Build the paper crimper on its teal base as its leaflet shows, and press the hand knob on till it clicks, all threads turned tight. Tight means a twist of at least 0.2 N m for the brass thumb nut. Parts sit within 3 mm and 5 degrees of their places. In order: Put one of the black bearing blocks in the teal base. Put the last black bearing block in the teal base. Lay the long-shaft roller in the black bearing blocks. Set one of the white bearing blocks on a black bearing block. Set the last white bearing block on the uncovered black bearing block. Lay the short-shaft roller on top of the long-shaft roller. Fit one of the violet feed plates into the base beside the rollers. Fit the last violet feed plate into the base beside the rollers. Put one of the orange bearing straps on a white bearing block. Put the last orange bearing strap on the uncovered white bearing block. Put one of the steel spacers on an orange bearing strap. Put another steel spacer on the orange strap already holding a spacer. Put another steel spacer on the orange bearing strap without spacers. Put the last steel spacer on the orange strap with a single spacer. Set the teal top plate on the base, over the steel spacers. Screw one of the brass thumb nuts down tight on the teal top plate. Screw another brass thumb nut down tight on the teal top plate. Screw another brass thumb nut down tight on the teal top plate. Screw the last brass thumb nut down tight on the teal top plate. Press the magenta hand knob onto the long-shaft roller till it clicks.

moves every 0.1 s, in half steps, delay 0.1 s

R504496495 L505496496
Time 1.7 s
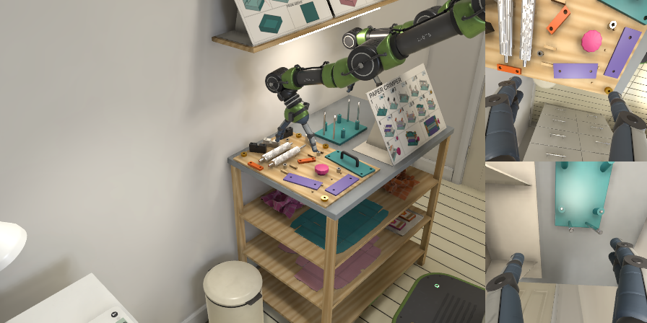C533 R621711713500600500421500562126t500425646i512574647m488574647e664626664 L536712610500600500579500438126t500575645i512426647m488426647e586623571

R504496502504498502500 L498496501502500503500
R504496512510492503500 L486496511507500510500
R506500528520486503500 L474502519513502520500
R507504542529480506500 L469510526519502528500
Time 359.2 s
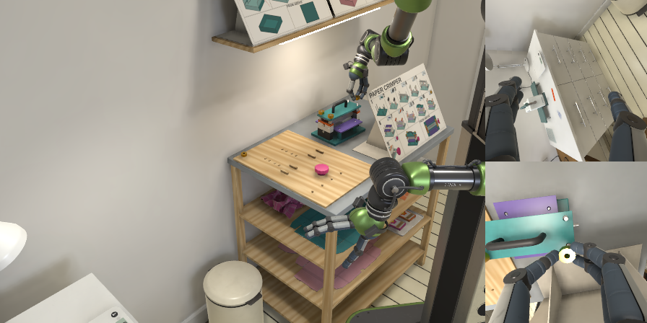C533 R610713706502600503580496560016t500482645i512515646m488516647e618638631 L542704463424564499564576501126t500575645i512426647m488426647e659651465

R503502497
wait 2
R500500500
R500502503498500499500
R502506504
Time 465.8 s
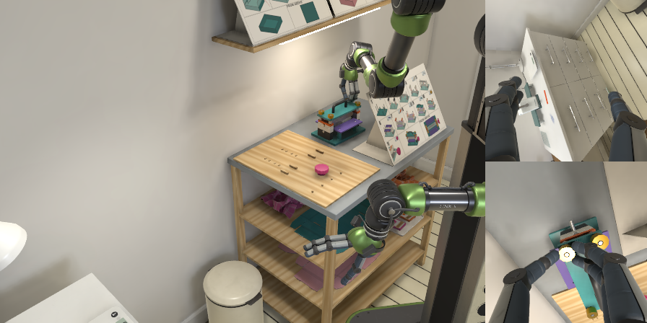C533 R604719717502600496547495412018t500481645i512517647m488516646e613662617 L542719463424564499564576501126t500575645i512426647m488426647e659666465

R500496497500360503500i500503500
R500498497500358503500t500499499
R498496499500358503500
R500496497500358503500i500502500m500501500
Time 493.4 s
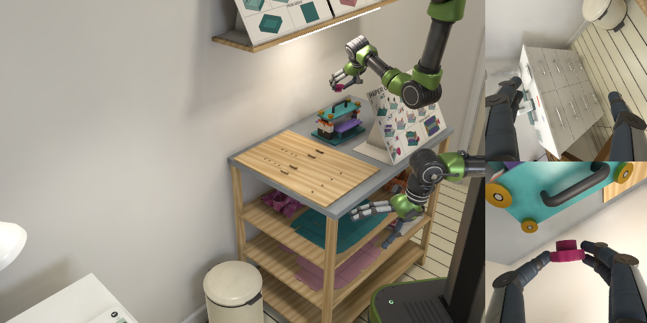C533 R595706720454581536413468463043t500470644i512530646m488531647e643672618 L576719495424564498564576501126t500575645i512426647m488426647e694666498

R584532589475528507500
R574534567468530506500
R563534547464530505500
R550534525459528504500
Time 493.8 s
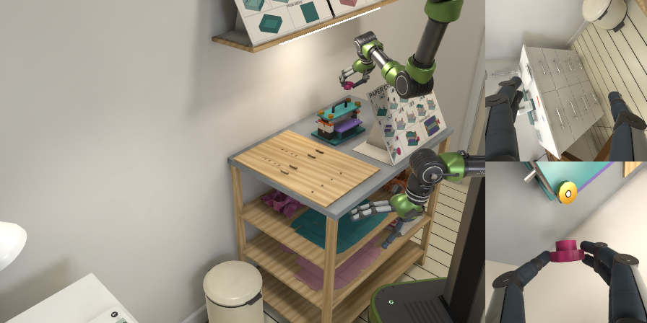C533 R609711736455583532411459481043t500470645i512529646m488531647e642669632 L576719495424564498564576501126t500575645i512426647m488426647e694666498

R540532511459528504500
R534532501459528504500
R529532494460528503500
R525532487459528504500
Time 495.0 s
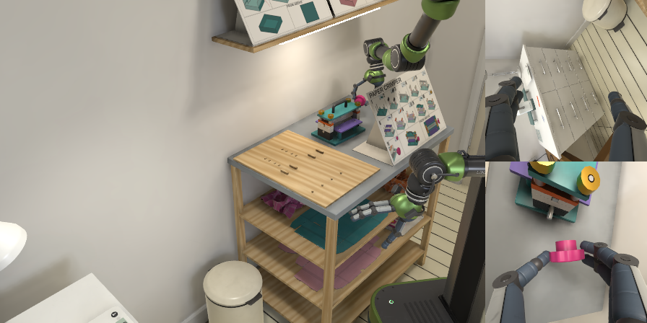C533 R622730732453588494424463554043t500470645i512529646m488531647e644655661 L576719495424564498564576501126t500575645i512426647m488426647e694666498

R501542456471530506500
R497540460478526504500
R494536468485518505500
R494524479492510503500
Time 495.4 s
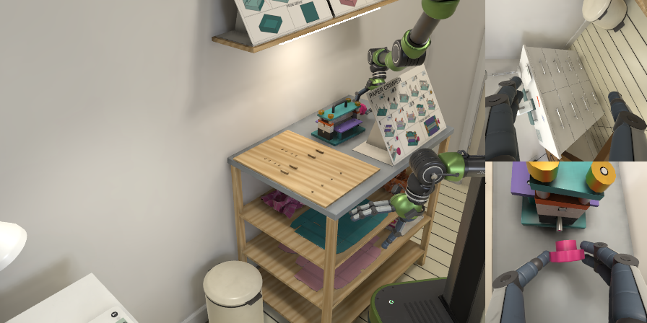C533 R622736725449585488435471570043t500470645i512529646m488531647e645653664 L577719495424564498564576501126t500575645i512426647m488426647e694666498

hold
hold
hold
hold
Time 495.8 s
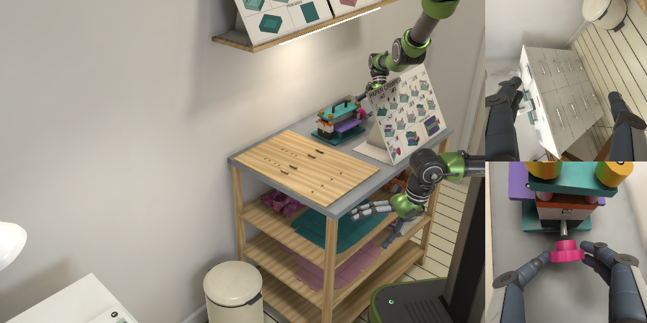C533 R621740722446583486440474576043t500470645i512529646m488531647e645652665 L577719495424564498564576501126t500575645i512426647m488426647e694666498

hold
hold
hold
R500496497
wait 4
R500500494501500498500
R495502490502500494500
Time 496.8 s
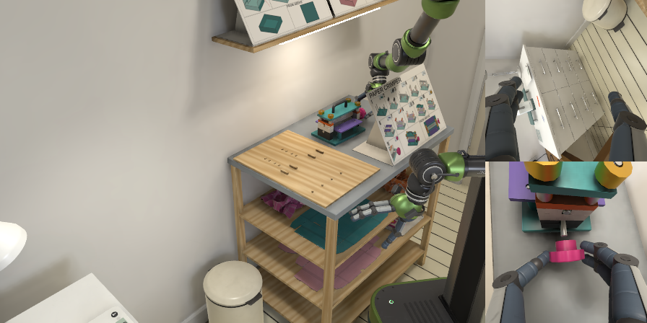C533 R621740722446583487440474576043t500470645i512529646m488531647e645652665 L577719495424564498564576501126t500575645i512426647m488426647e694666498

R492502488
R491498489
R492498491
R492498491
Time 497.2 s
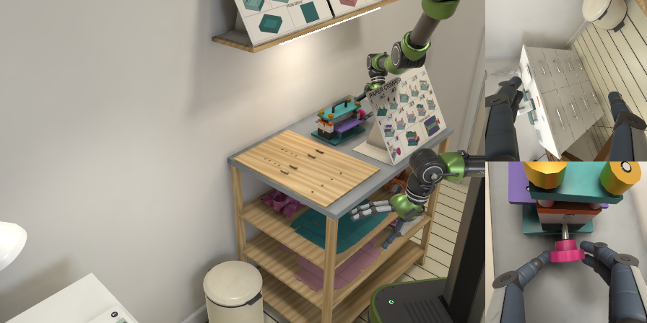C533 R620741721449585487440475576043t500470645i512529646m488531647e645654662 L577719495424564498564576501126t500575645i512426647m488426647e694666498

R492498491
R492498491
hold
R497498495t500522494i500485496m500478494
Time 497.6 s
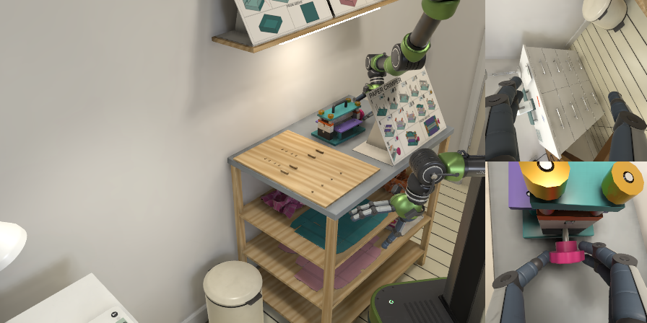C533 R619741719449585487439475575042t500470645i512527646m488531647e644655660 L577719495424564498564576501126t500575645i512426647m488426647e694666498

hold
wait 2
Rt500526491i500482494m500475492
R498498496502500501500t500529489i500480493m500472491
R495498493t500531489i500479493m500471491
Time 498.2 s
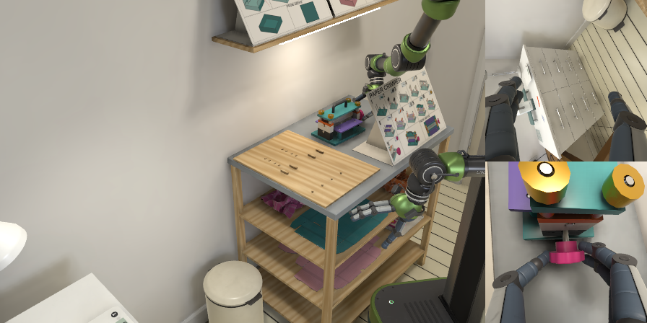C533 R618741719449585487440475575042t500470645i512526645m488531647e644656660 L577719495424564498564576501126t500575645i512426647m488426647e694666498

R492498491
R491496489i500482494m500471490
R491496489
R489498491
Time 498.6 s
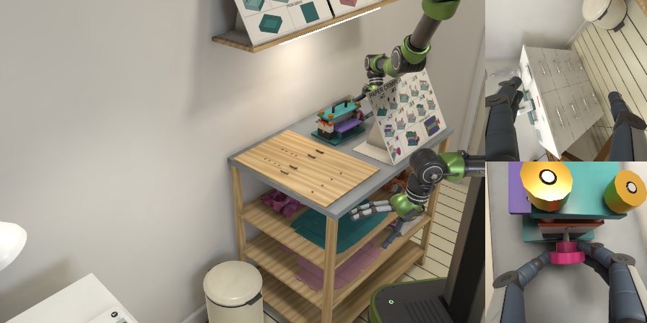C533 R617741718448585488440474575040t500470645i512523645m488531646e644657658 L577719495424564498564576501126t500575645i512426647m488426647e694666498

R489498491
R489498488
R488498487
R488500487
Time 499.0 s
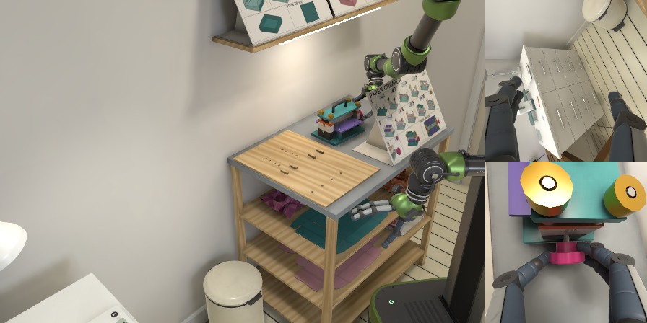C533 R617741718449585488440474575040t500470645i512523645m488531646e643658657 L577719496423564498564577501126t500575645i512426647m488426647e694666498

R485500487
R485498487
R483498486
R482500484t500531487i500482494m500473492
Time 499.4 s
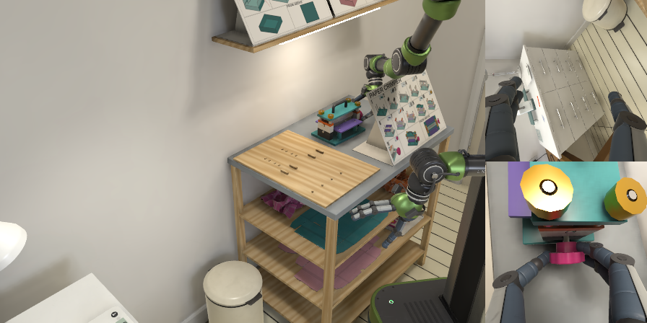C533 R616741718449585489440474575039t500470645i512523645m488531646e643658656 L577718496423564498564577501126t500575645i512426647m488426647e694666498

R480500483
R498498496500500500500
R497498497499500502500
hold
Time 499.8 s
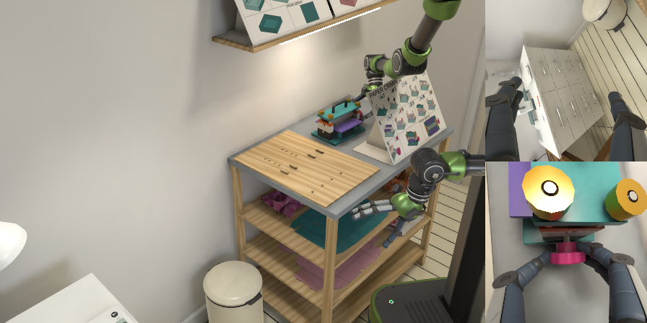C533 R617741718449585489440474575039t500471644i512522645m488532646e643658656 L577718496423564498564577501126t500575645i512426647m488426647e694666498

hold
hold
hold
R497500497497500503500
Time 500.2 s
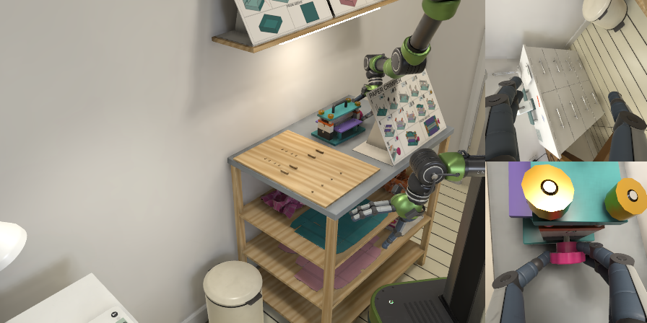C533 R617741718449585489439474575039t500471644i512522645m488532646e643658657 L577719495424564498564576501126t500575645i512426647m488426647e694666498

R500500500
R503498503
R505498504
hold
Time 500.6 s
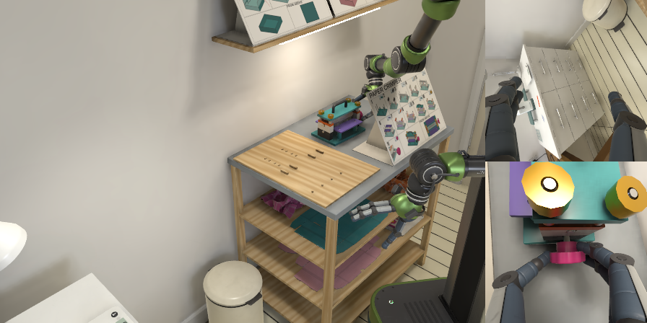C533 R617741718448585487439474575039t500471644i512523645m488532646e643657658 L577719495424564498564576501126t500575645i512426647m488426647e694666498

hold
hold
hold
hold
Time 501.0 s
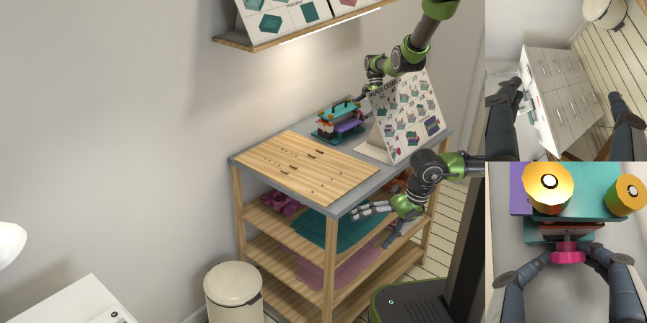C533 R617741718448585487439474575039t500471644i512523645m488532646e643657659 L577719495424564498564576501126t500575645i512426647m488426647e694666498

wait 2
R500498500t500516495i500491497m500485497
Rt500499500i500499500m500499500
Rt500499500i500501500m500501500
Rt500498500i500503500m500503500
Rt500498500i500504500m500504500
R503496500t500492500i500514500m500508500
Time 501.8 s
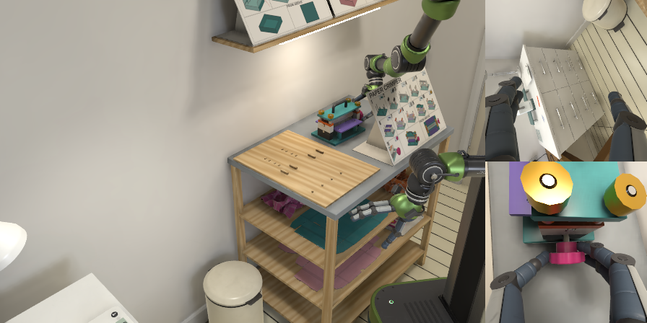C533 R617741718448585487439474575044t500468644i512524645m488534646e644657659 L576719495424564498564576501126t500575645i512426647m488426647e694666498

R511484502t500482501i500526501m500515500
R520472504t500483501i500532500m500515500
R526462507i500519500m500510500
R529460509i500505500
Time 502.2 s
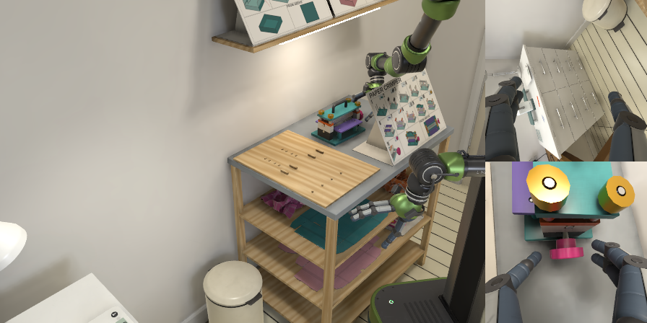C533 R618739719448585488440474575076t500453645i512546646m488546646e644657658 L576719496424564498564576501126t500575645i512426647m488426647e694666498

R525468511i500497500
R515480508
R507490504
hold
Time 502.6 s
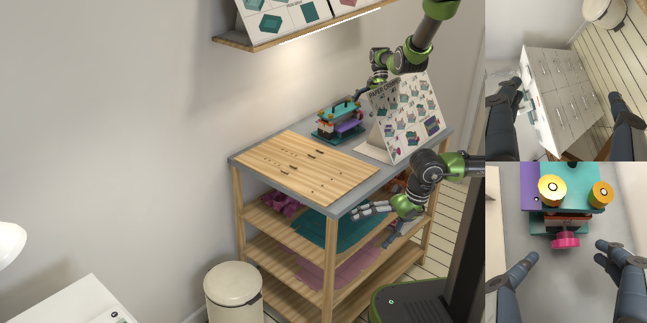C533 R622734721448585488440474576085t500449645i512551646m488550646e646657658 L577719495424564498564576501126t500575645i512426647m488426647e694666498

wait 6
R501498498
hold
hold
R503488508506500502500t500492500i500507500m500508500
R505476518512500505500t500487500i500512500m500513500
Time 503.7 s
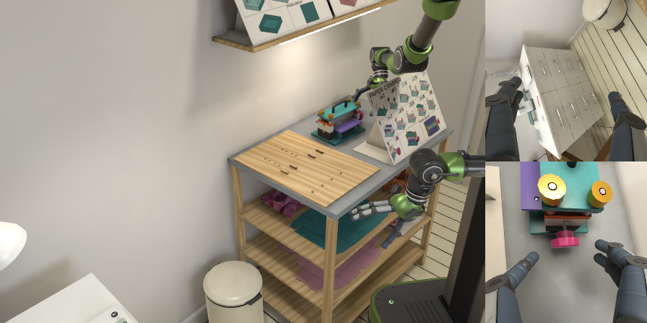C533 R622733721448585488440474576085t500449645i512551646m488550646e646657658 L577719495424564498564576501126t500575645i512426647m488426647e694666498

R508466533521498510500m500511500
R511460542526498512500
R516452549531498516500i500502500
R520446550534498516500
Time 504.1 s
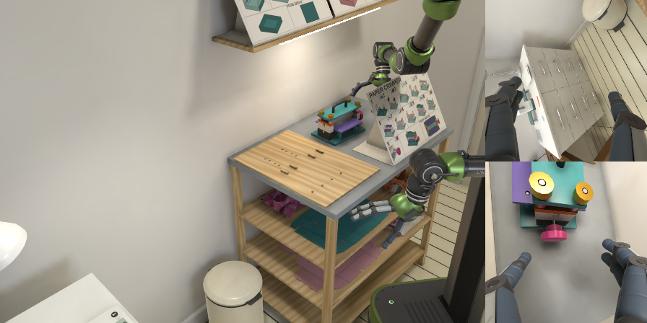C533 R624728727444582497441462571108t500437645i512562646m488562647e647658657 L577719495424564498564576501126t500575645i512426647m488426647e694666498

R524442545532496515500
R522442538529496512500
R519454530523498510500
R512468523516498509500
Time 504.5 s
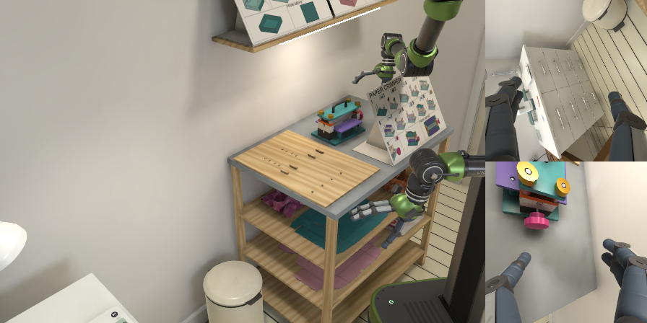C533 R627719735437577510443445562109t500436645i512563646m488562647e650660654 L577719495424564498564576501126t500575645i512426647m488426647e694666498

R507484514
R503492508505500504500
hold
R501498498
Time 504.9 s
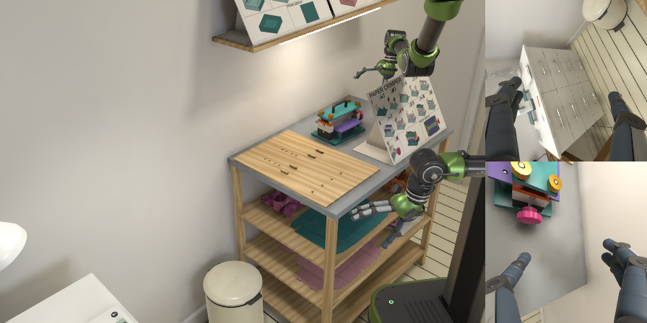C533 R628716738434574514445440559109t500436645i512563646m488562647e651660654 L577719495424564498564576501126t500575645i512426647m488426647e694666498

hold
hold
hold
hold
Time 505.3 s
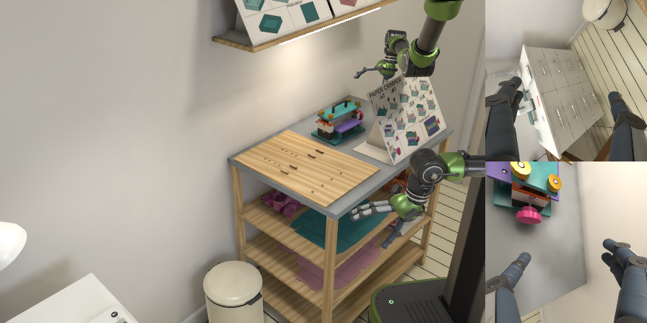C533 R628716738434574514445440558109t500436645i512563646m488562647e651660654 L577719495424564498564576501126t500575645i512426647m488426647e694666498

hold
hold
hold
hold
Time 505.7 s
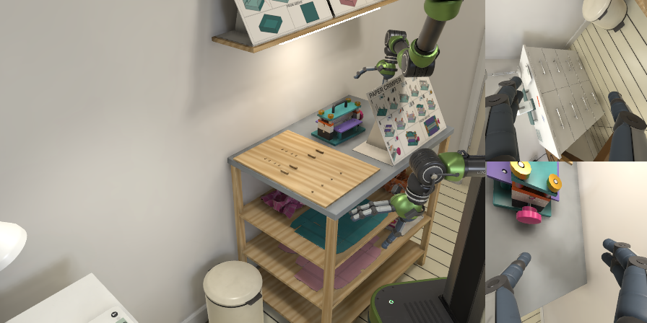C533 R628716738434574514445440559109t500436645i512563646m488562647e651660654 L577719495424564498564576501126t500575645i512426647m488426647e694666498

hold
hold
hold
hold
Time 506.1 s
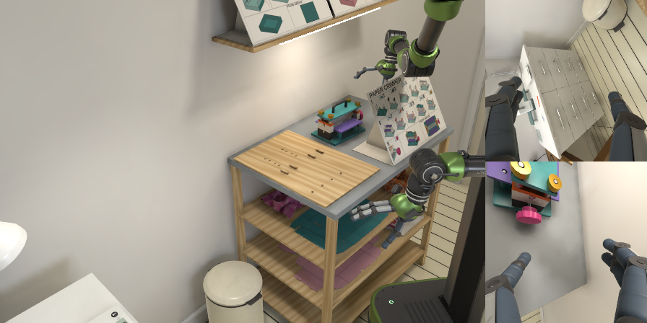C533 R628716738434574514445440559109t500436645i512563646m488562647e651660654 L577719495424564498564576501126t500575645i512426647m488426647e694666498

done
